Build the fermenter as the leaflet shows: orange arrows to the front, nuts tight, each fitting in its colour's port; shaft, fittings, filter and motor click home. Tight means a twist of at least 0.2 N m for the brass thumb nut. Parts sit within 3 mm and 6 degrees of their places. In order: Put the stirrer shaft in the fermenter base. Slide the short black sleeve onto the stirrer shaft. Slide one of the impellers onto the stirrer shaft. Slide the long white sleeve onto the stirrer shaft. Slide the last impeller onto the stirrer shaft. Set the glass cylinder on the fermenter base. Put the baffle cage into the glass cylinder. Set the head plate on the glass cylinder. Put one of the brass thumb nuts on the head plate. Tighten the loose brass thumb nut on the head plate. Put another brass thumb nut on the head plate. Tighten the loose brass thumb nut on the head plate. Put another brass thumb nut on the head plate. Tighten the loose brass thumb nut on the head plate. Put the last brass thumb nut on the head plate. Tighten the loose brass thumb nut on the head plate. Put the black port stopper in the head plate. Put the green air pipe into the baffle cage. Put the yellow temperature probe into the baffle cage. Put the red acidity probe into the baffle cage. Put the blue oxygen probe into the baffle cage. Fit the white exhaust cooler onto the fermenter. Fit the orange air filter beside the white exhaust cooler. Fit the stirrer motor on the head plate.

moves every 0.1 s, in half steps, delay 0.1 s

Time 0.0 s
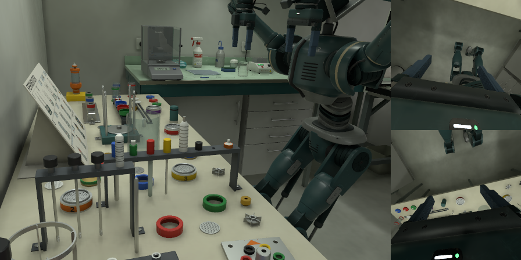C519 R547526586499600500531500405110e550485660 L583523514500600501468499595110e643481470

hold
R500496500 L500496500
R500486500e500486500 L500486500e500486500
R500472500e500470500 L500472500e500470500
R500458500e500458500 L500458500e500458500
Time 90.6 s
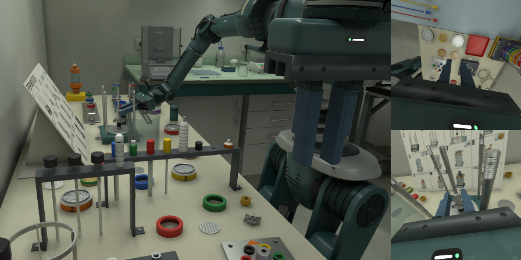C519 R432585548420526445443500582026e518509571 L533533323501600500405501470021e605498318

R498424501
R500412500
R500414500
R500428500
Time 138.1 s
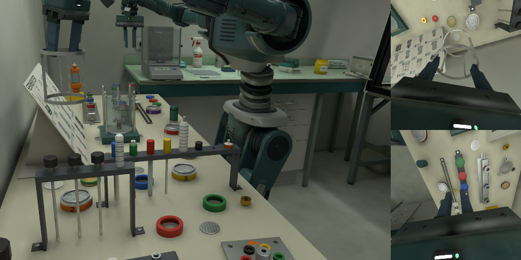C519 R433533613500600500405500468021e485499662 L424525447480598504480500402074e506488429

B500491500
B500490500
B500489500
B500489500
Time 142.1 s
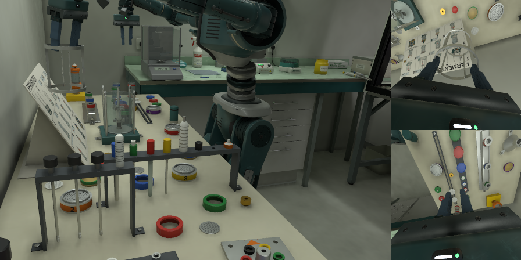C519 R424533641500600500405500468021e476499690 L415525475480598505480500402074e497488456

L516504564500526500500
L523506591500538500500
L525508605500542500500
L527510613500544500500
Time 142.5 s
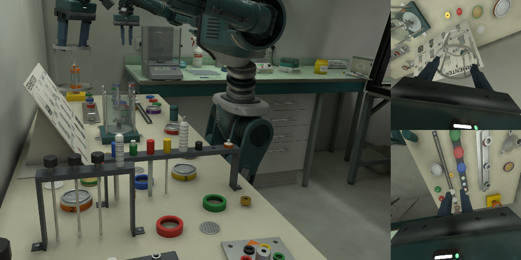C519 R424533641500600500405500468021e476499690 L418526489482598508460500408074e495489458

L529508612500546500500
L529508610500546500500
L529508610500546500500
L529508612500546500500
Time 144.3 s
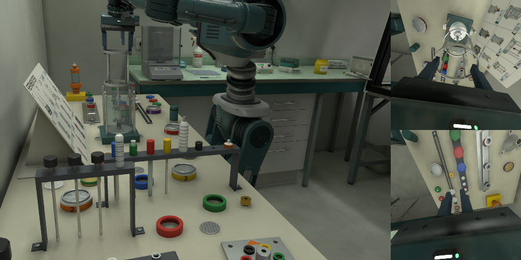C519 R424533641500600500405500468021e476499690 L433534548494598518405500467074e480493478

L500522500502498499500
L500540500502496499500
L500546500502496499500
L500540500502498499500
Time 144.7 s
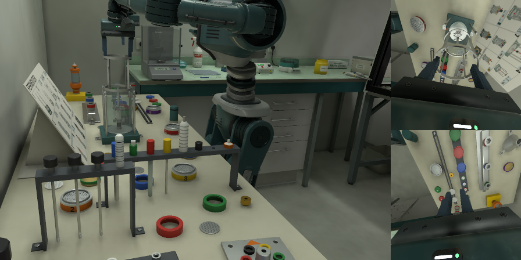C519 R424533641500600500405500468021e476499690 L433541548494598519406501465074e480496477

L500532500
L500526500
L500514500
hold
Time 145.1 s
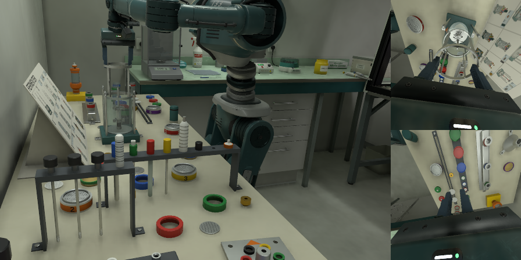C519 R424533641500600500405500468021e476499690 L433547548494598520406501465074e480500477

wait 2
L500500500
L500514500
L500540500
L500562500
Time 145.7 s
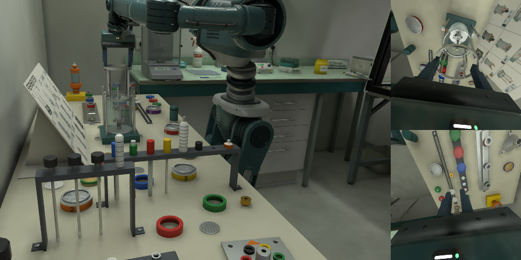C519 R424533641500600500405500468021e476499690 L433550548494598520406501465074e480501477

L501576502
L501580502
L501576502
L500564500
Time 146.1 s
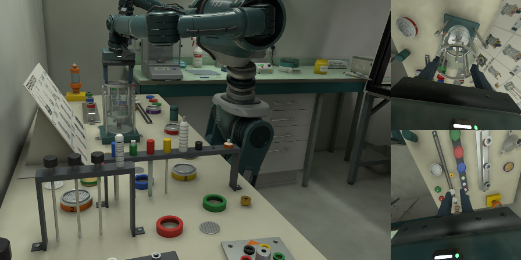C519 R424533641500600500405500468021e476499690 L433567548494598519406501465074e480510477

L500548500
L500528500502500499500
L500512500
hold
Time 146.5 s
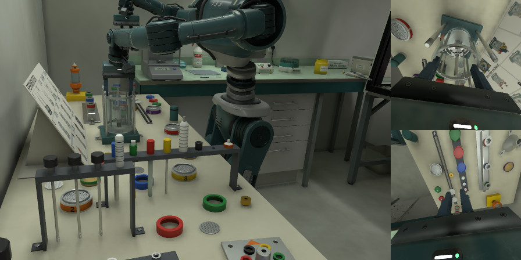C519 R424533641500600500405500468021e476499690 L433574548494598520406501465074e481514478

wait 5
L500496500
hold
hold
hold
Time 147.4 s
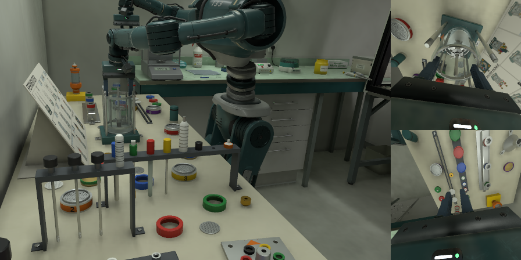C519 R424533641500600500405500468021e476499690 L433574548494598520406501465074e481513478

L500512500498502501500
L499524498
L499520498498502501500
hold
L500500500
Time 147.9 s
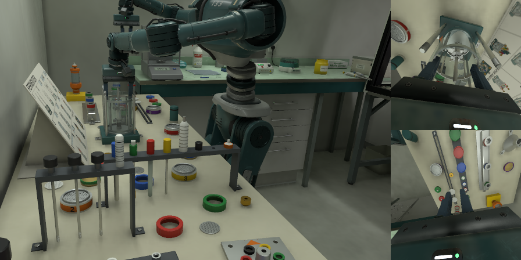C519 R424533641500600500405500468021e476499690 L433577548494598519406501466074e481515478

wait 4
L500502500
hold
hold
L500502500500500500490
L500500500500500500490
L500500500501500502490
L500498500501500502496
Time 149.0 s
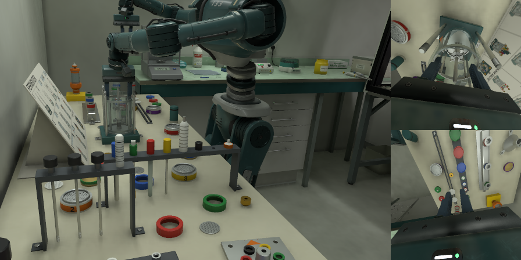C519 R424533641500600500405500468021e476499690 L433577548494598519406501466064e481515478

hold
hold
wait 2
L500492500
L500476500
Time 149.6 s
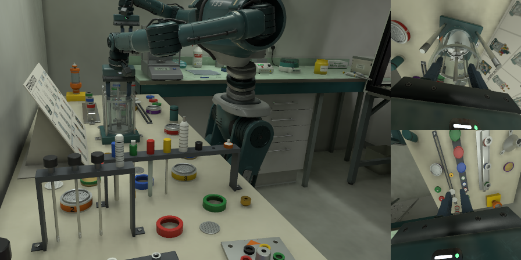C519 R424533641500600500405500468021e476499690 L433577548493598519406500466060e481515478

L500462500
L500458500
L500462500
L500470500
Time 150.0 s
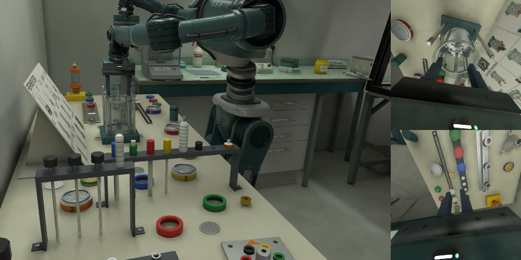C519 R424533641500600500405500468021e476499690 L433569548493598519406500466060e481511477

L500482500
L500492500
hold
hold
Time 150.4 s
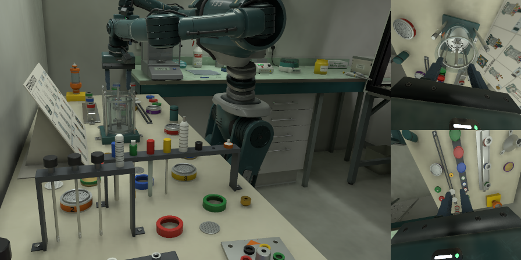C519 R424533641500600500405500468021e476499690 L433566548493598519406500466060e481509477

hold
E508500
E531500
E565500
E598500
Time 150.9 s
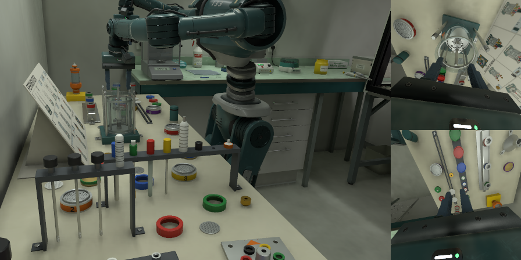C519 R424533641500600500405500468021e476499690 L433566548493598519406500466060e481509477

E621500
E628500
E617500
E589500
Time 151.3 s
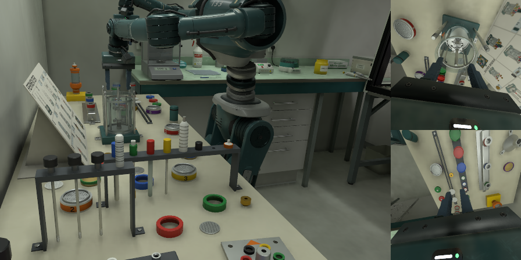C519 R424533641500600500405500468021e476499690 L433566548493598519406500466060e481509477

E553500
hold
hold
hold
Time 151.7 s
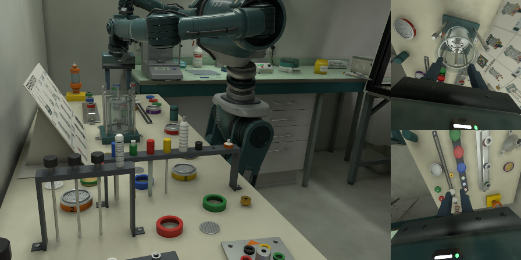C519 R424533641500600500405500468021e476499690 L433566548493598519406500466060e480509477

hold
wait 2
L500472500500500500490
L502446497e497462498
L508436486498494499500e504458486
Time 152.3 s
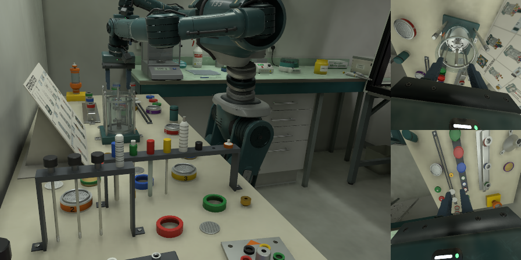C519 R424533641500600500405500468021e476499690 L433562548493598519406500466050e480506477

Re500500500 L517444471498488499500
L534458446498482499500
L548474422498474499500
L557492406497468498500
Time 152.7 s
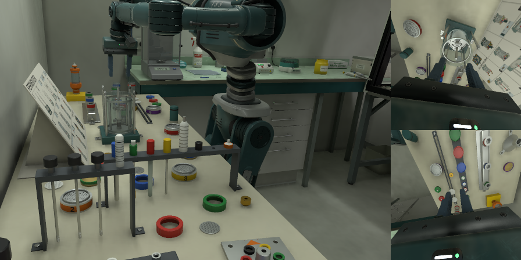C519 R424533641500600500405500468021e476499690 L438552540492598518410500457050e487500466

L559498403497468498500
L561502404498468496500
L560502405498466496500
L560504405498466496500
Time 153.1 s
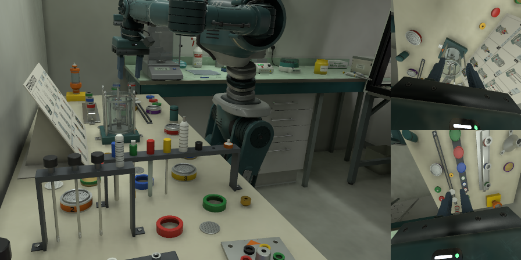C519 R424533641500600500405500468021e476499690 L451551519489599514423501437050e503500450

L561504404498468496500
L559504403498468496500
L559504403497466498500
L561504404497466498500
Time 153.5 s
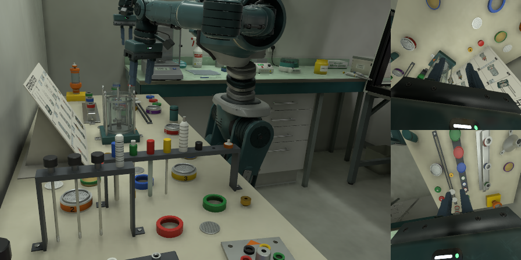C519 R424533641500600500405500468021e476499690 L464552499489599510441501420050e524500439

L561502404498468496500
L560502405499468495500
L560504405499466495500
L562504406498466496500
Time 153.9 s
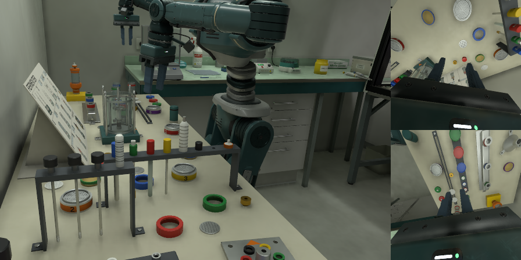C519 R424533641500600500405500468021e476499690 L477552479489599506462501408050e548501435

L563502405498468496500
L561502404498468496500
L561504404499466495500
L560504405499466495500
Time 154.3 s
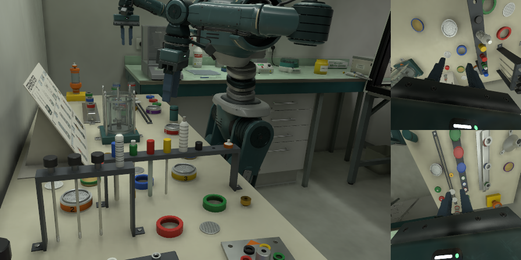C519 R424533641500600500405500468021e476499690 L490553459490600502485501401050e569500437

L560502405498468496500
L561502404499468497500e563500523
L563502405500466496500e554502522
L562502406500466496500e544502519
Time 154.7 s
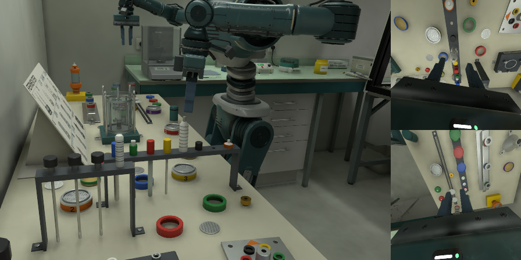C519 R424533641500600500405500468021e476500690 L503553438493600500510501400050e583500443

L560502405500468496500e535500516
L560504405500468496500e527502513
L562504406500466496500
L562502406499466497500
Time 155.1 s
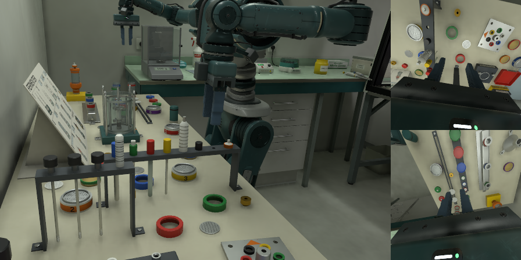C519 R424533641500600500405500468021e476499690 L517554418496600500534501406050e589500446

L562502406499466497500
L560508405500468496500
L559514407500468496500
Re500498500 L553532413499470497500e483506490
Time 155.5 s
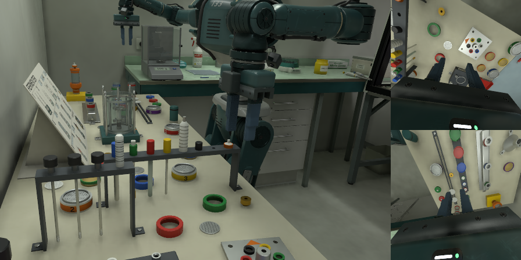C519 R424533641500600500405500468021e476499690 L530555399499600500556501417050e588499445

L549554424499474497500
L536580442501480498500
L524600463501486498500
L508610482
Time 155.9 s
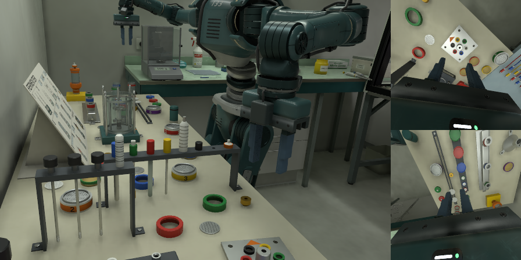C519 R424533641500600500405500468021e476499690 L540568384500600501570501428050e583500442

L500610496
L499600502
L501586503
L499566502
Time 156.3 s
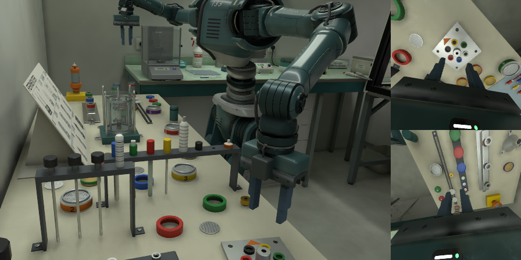C519 R424533641500600500405500468021e476499690 L541590383501600500571500429050e574502439

L499546502
L500522500
L500506500
hold
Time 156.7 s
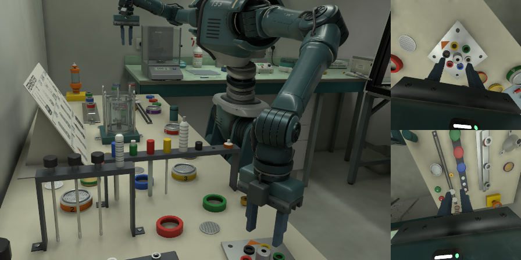C519 R424533641500600500405500468021e476499690 L541598383501600500571499429050e571503438

hold
hold
L504516498
L505532496501500503500
L503538495
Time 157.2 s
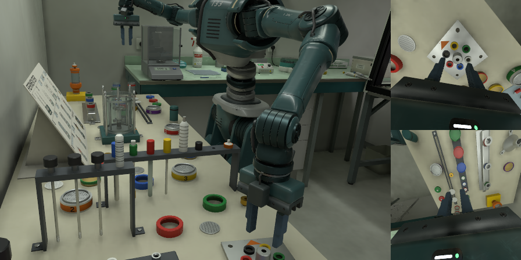C519 R424533641500600500405500468021e476499690 L541600382500600500571499429050e569504437

L502536497
L501532498
L502524501
L502514501
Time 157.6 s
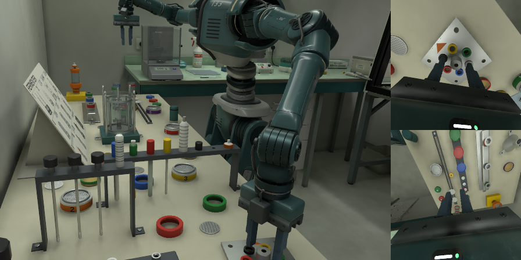C519 R424533641500600500405500468021e476499690 L541607381500600500570500429050e564507437

hold
hold
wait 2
L500500500500498500460
L500500500500498500460
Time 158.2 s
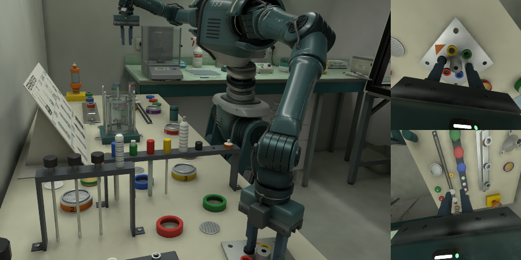C519 R424533641500600500405500468021e476499690 L542608382500600499571500429049e564507436

L500500500500500500460
L500500500500500500464
hold
hold
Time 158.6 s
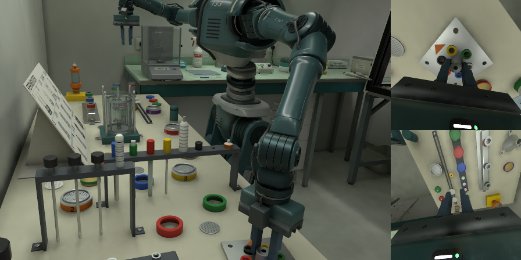C519 R424533641500600500405500468021e476499690 L542608382500600499571500430028e564507436

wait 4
L497500501
hold
hold
L497468501
L497432501
L500396496497500501500
L502372497
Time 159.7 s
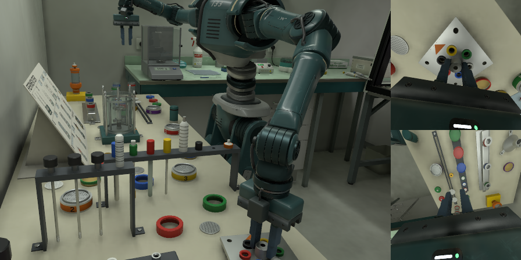C519 R424533641500600501405500468021e476499690 L541601382500600500571500429028e571503438

L502368497e561484522
L501374498e552494519
L497378501499500502500e539498516
L495378504e530496513
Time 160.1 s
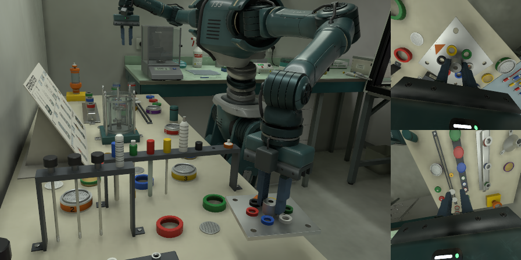C519 R424533641500600501405500468021e476500690 L542576382500600500571500429028e582501442

L487382518499504502500e523496511
L477390535499510502500e520498509
L461410558499516502500e517502510
L449432576500520500500
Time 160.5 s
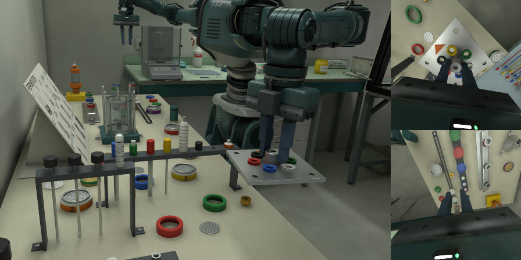C519 R424533641500600500405500468021e476499690 L539553387499600500568500426028e587500445

L440458590500522500500
L436478597500524500500
L437488600500524500500
L437490600502524501500
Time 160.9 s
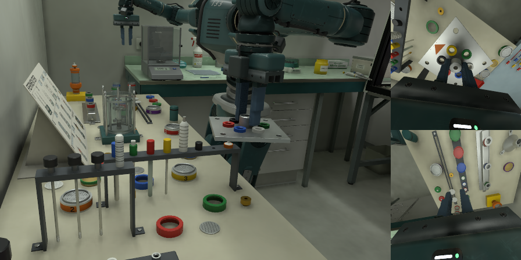C519 R424533641500600500405500468021e476499690 L526547405500600499555499416028e589500446

L435492599502526501500
L434492601502526501500
L434492601499526502500
L437492600499524502500
